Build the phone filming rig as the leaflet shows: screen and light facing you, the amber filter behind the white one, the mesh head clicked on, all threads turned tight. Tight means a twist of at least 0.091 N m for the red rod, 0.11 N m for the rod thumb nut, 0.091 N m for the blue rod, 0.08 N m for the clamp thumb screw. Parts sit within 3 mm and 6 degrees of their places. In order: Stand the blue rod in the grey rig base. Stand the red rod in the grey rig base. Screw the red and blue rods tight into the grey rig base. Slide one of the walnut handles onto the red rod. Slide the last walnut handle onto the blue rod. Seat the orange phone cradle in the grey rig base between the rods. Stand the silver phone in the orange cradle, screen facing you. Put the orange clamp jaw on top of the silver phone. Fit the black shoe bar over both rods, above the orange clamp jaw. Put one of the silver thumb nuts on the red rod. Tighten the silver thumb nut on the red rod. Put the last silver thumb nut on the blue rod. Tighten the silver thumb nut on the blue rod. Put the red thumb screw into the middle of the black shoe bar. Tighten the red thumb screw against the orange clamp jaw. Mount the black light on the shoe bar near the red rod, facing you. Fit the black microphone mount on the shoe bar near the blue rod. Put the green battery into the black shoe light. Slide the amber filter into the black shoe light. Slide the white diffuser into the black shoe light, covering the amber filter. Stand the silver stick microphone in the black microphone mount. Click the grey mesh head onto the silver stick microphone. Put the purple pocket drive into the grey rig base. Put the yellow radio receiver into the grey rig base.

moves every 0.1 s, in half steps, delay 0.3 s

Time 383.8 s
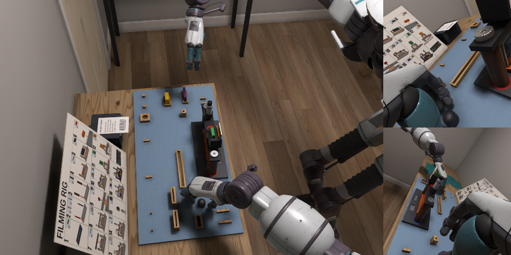C553 R505747516496598480483479404029t521533653i534582654m509583654e596691621 L511784389495600503592506461042t521473653i533411655m509411654e625728302

Lt500495500m500504500
Li500505500m500504500
Lt500496500i500505500m500504500
Lt500497500i500505500m500504500
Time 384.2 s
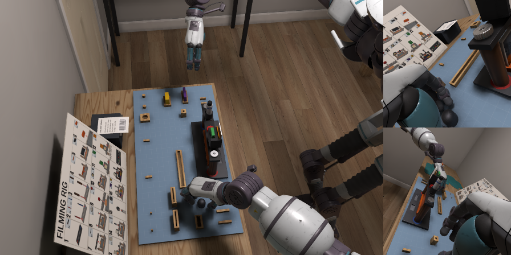C553 R505747516496598480483479404029t521533653i534582654m509583654e596691621 L510784389495600503592506460039t521471653i533413655m509412654e625728302

Lt500496500i500505500m500504500
Lt500496500i500505500m500504500
Lt500496500i500505500m500504500
Lt500496500i500505500m500504500
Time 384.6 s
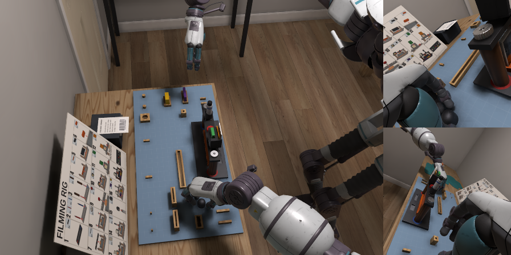C553 R505747516496598480483479404029t521533653i534582654m509583654e596691621 L510784389495600503592506460028t521467653i533419655m509417654e625728302

Lt500501500i501500500m500504500
Li500499500m500504501
Lm500504500
Lt500497500i500503500m500500499
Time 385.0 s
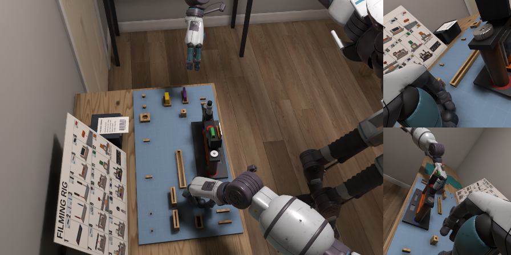C553 R505747516496598480483479404029t521533653i534582654m509583654e596691621 L510784389495600503592506460021t521464654i534423655m509423654e625728302

Lt501491498i499505498m500502498
Lt501490498i499505499
Lm500503499
Lt501491498i499506499
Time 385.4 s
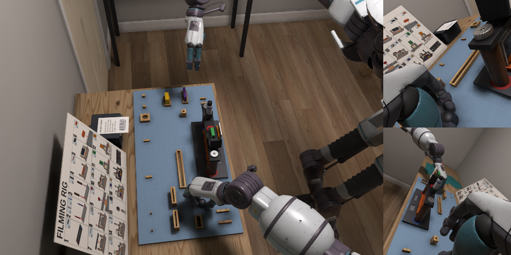C553 R505747516496598480483479404029t521533653i534582654m509583654e596691621 L510784389495600503592506460021t521465653i534423655m509424654e625728302

Lt501490498i499507498m500504499
hold
Lt501488497m500505498
Li499507498
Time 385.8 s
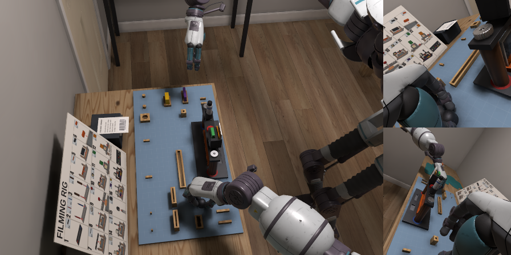C553 R505747516496598480483479404029t521533653i534582654m509583654e596691621 L510784389495600503592506460019t521463653i533423655m509424654e625728302

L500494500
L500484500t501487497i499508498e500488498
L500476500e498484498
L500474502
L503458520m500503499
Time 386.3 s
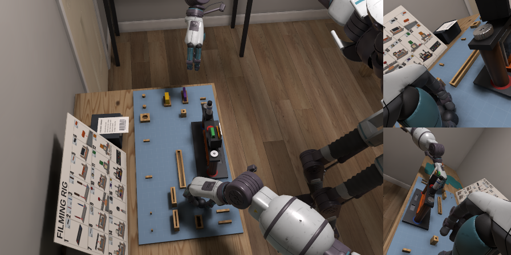C553 R505747516496598480483479404029t521533653i534582654m509583654e596691621 L511783389495600503592506460018t521463653i534424655m509425654e625728302

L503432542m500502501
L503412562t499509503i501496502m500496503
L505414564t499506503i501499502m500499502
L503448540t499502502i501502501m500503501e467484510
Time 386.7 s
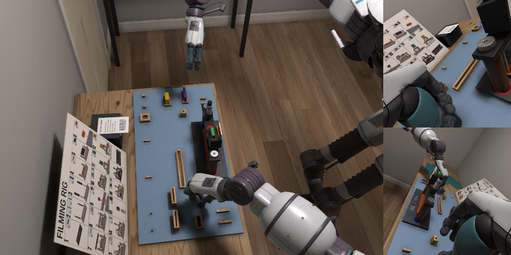C553 R505747516496598480483479404029t521533653i534582654m509583654e596691621 L511777390495600503592506461000t522451650i533431653m509429652e624725302

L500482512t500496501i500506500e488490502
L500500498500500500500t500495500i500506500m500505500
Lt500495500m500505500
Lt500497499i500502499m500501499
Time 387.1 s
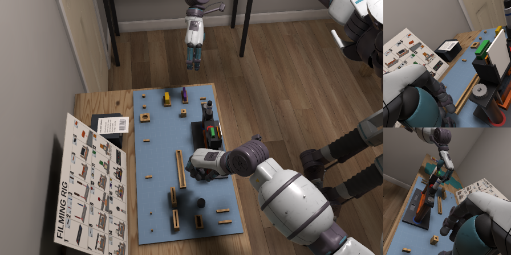C553 R505747517496598479483479404029t521533653i534582654m509583654e596691621 L512761402495600502592506460006t521456653i534430655m509429655e616722304

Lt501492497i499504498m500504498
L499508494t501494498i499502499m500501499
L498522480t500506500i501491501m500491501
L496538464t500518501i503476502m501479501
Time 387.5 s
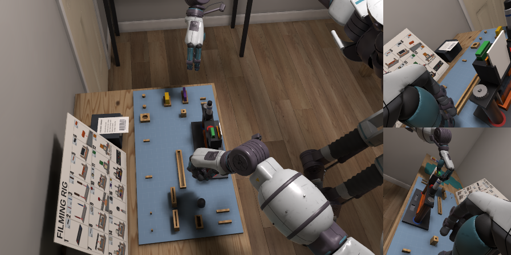C553 R505747516496598480484479404029t521533653i534582654m509583654e596691621 L512761401495600502592506461000t521451653i534436655m509435654e616722304

L496550454t500526501i501476500m500481500
L496552454i499484499m500483500
L495542462i498492499
L498528476
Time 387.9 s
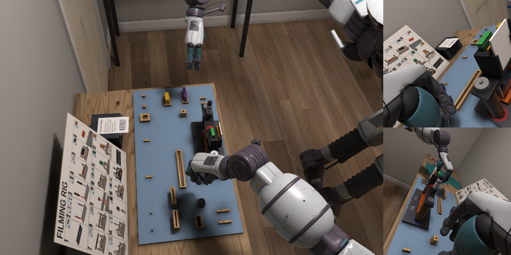C553 R505747516496598479483479404029t521533653i534582654m509583654e596691621 L511765398495600502592506461008t522455653i535427655m509426654e618723303

L500512488i500498500
hold
hold
hold
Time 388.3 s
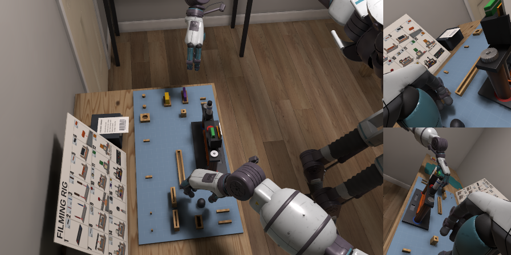C553 R505747516496598480483479404029t521533653i534582654m509583654e596691621 L510774390495600502592506460045t522475653i534409655m509409654e624725301

L498522502t500498500i500501500
L498542500t500495500i500503500m500502500
L500550500t500498500i500502500m500501500
L500540498t500497500i500502500m500502500e502508502
